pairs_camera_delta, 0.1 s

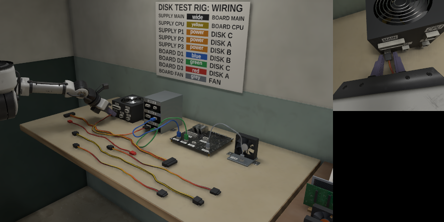R -275 11 1491, 47 48 74, 75 23 -63, 26. Base. Camera 549, 0 -94 -34

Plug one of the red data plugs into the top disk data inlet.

position x=-3 y=-3 z=-4 rotation rx=+0.1 ry=+0.1 rz=+0.0 | base forward=+0 left=+0 turn_left=+0.0
